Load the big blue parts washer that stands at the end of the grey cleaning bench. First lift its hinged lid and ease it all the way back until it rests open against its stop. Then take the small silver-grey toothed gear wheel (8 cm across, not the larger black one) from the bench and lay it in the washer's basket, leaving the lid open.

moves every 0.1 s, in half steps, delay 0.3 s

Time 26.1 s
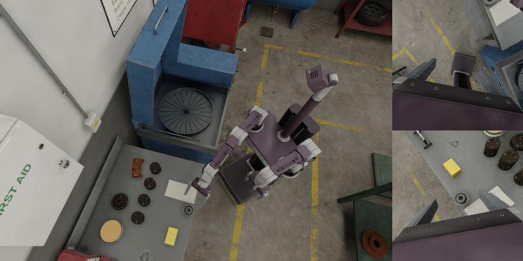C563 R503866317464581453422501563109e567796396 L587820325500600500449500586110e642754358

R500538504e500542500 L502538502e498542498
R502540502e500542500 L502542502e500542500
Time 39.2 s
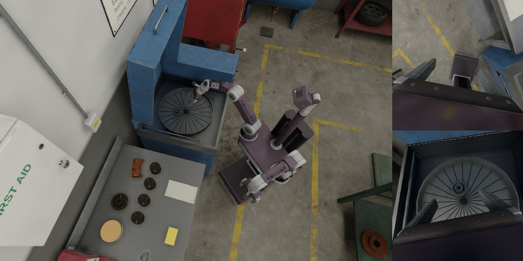C563 R492892525444583504508500600110e573809483 L587855326500600500449500586110e641791358

hold
hold
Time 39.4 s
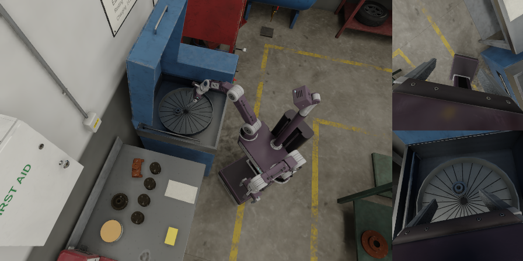C563 R492892525444583504508500600110e573809483 L587855326500600500449500586110e641791358

done
